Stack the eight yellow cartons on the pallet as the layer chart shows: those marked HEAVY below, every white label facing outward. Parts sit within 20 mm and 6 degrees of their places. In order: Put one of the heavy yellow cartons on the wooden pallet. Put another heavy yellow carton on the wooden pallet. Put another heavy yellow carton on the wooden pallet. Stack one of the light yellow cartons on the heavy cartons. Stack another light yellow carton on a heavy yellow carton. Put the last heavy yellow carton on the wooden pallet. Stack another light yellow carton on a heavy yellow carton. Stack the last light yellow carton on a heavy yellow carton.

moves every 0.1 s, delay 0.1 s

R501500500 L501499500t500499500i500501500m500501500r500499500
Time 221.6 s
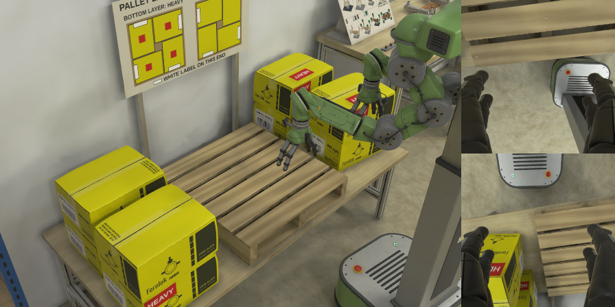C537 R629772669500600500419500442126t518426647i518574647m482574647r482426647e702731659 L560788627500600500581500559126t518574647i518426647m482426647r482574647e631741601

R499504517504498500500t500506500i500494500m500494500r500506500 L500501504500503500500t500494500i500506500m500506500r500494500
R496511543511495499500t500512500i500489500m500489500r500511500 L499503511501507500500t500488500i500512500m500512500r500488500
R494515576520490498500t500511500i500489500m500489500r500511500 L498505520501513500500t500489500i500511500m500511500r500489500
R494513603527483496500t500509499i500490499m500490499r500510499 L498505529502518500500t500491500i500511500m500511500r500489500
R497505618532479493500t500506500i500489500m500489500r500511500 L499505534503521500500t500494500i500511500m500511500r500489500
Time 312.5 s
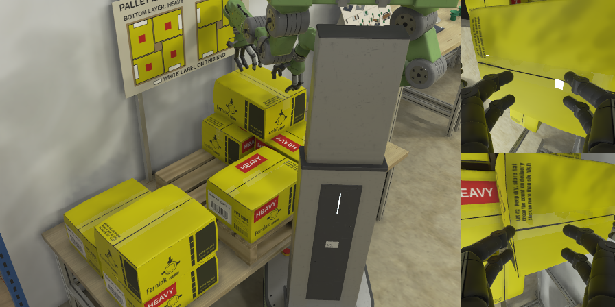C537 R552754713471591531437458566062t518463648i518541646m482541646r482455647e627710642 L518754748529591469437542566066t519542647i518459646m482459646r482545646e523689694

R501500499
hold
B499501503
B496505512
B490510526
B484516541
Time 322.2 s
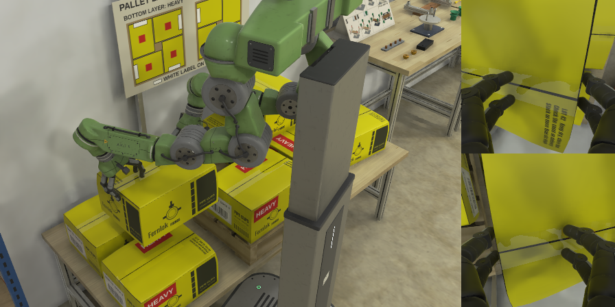C537 R455765603473592472435461435087t518437646i518541646m482541646r482437645e548712605 L415764563528592527434540436088t520564645i518459646m482459646r482564644e472703527

B497496496
B492489489
B485480480
B478471471
B472464464
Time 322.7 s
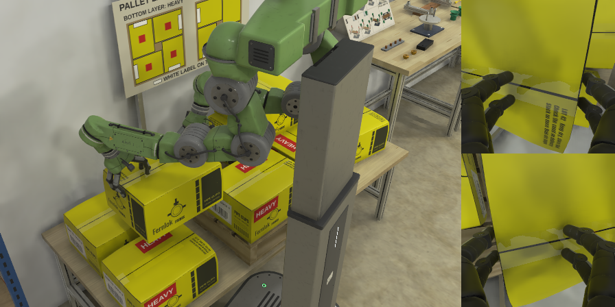C537 R465766610472592474431461439087t518437646i518541646m482541646r482437645e560712607 L423764572530592526431540439088t520564645i518459646m482459646r482564644e480703534

B467458457
B463453452
B459449448
B457447445
B455445443
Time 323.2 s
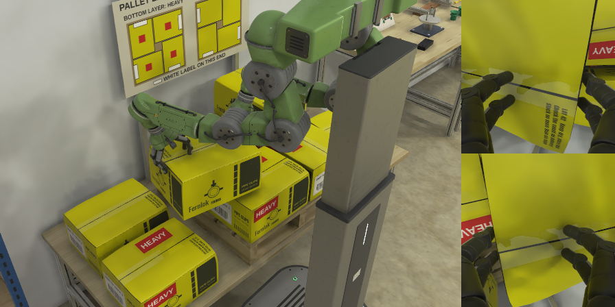C537 R508765632467592479422461452087t518437646i518541646m482541646r482437645e599712613 L459764603534592520422540452088t520564645i518459646m482459646r482564644e507703554

B456444442
B456445443
B458447445
B461451450
B465456455
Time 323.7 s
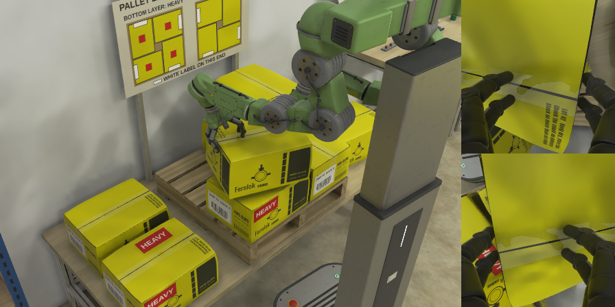C537 R559765648463592486414460468087t518437646i518541646m482541646r482437645e643712611 L506763629537592513414539469088t520564645i518459646m482459646r482564644e542703571

B469462460
B475468467
B482475475
B488483484
B494492492
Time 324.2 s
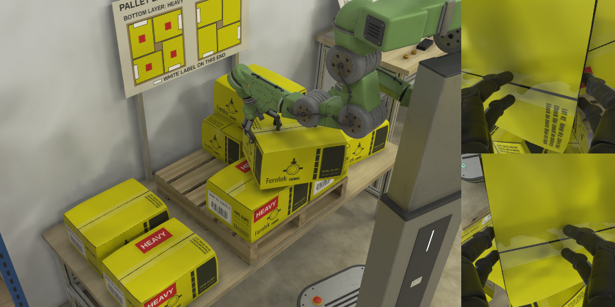C537 R587765651462592490411460478087t518437646i518541646m482541646r482437645e667712606 L533763638538592509411539478088t520564645i518459646m482459646r482564644e562703578

hold
hold
hold
hold
hold
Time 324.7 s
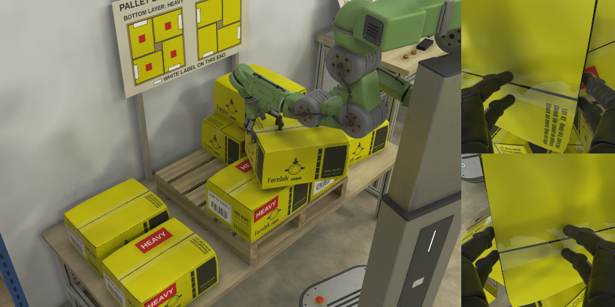C537 R587765652462592490411461478087t518437646i518541646m482541646r482437645e668712606 L532764638539592509411540479088t520564645i518459646m482459646r482564644e563703578

hold
hold
hold
hold
R494491511500496504500 L514499506501495497500
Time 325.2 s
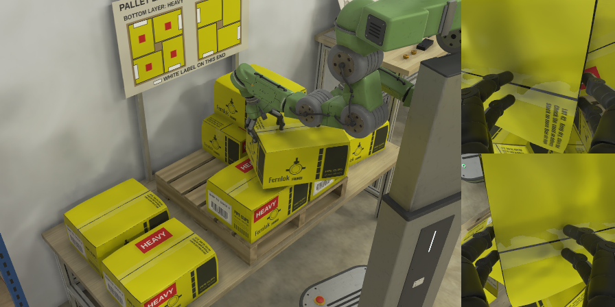C537 R588765652462592490411461478087t518437646i518541646m482541646r482437645e668712606 L533764638539592509411540479088t520564645i518459646m482459646r482564644e563703578

R499490523500491504500 L522497510501490497500
R503490534500488504500 L528497513501487498500
R505491538500486504500 L532497516502485498500e515505491
R505491542500485503500 L535497518502483497500
R504492542500484503500 L535496520502482497500
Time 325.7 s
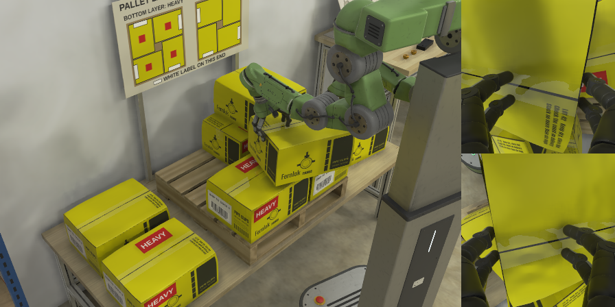C537 R592764669465592481418460459088t518437646i518541646m482541646r482437645e660711618 L542763644535592517418539459089t520564645i518459646m482459646r482564644e570705574

R502492541500483503500 L535496520502482497500
R501494539499484503500 L534497521502483497500
R498497535499486503500 L529499522503485498500
R494502530500489503500 L522502523503488498500
R489507521500493503500 L512507521503492497500
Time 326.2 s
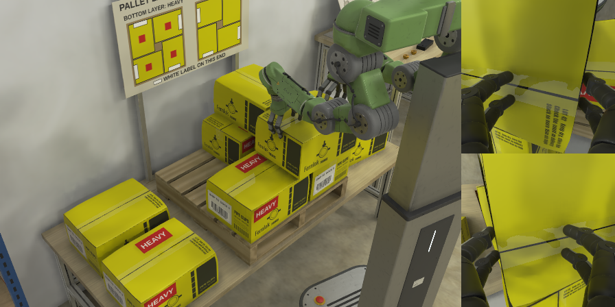C537 R595764690471591472432459439088t518437646i518541646m482541646r482436645e651706640 L554765653529592526431539439089t520564645i518459646m482459646r482564644e575706570

R486510512 L503509519
R487511503500500502500 L500508514
R489508498 L502505510
R492504494 L505501507
hold
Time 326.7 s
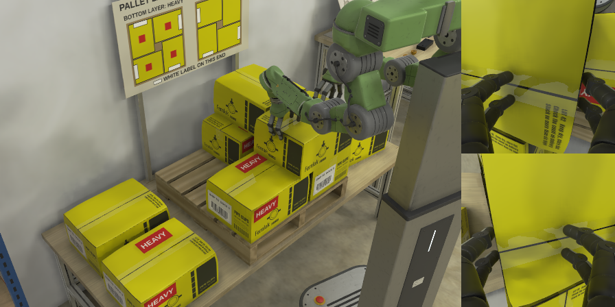C537 R593769696472592472434460437088t518437646i518541646m482541646r482436645e648707645 L552769657529592527433539437088t520563645i518459646m482459646r482563644e574708573

hold
hold
R504504505 L497505496
R515508514 L488509488
R517504516 L486506485
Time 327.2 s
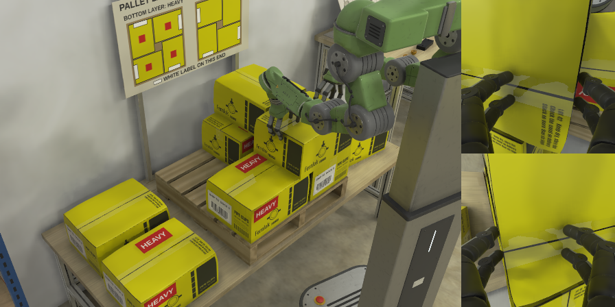C537 R596771699471591472434459437073t518452648i518541646m482541646r482450646e648707648 L550771654529592528433540437075t520550647i518459646m482459646r482551646e573708572

R513496512 L489497489
R508481507 L493482493e500499497
R507469501e501492501 L500469497e501495498
R515464499r500501500 L514465498e505495496
R528469499e505493500 L528468500e509501494
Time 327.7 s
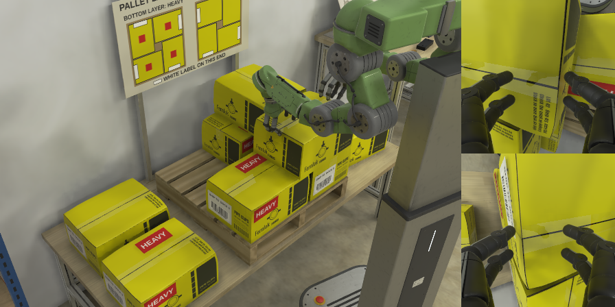C537 R601761702469591471434458437062t518463648i518541646m482541646r482455647e651703649 L548761652530591529434542438067t520542647i518459646m482459646r482545646e574707570

R542480501 L541480502500500500500e512506490
R550492503 L550492503e513506488
R554498504 L554498503
R554500503 L554500503
R553499502 L552500503
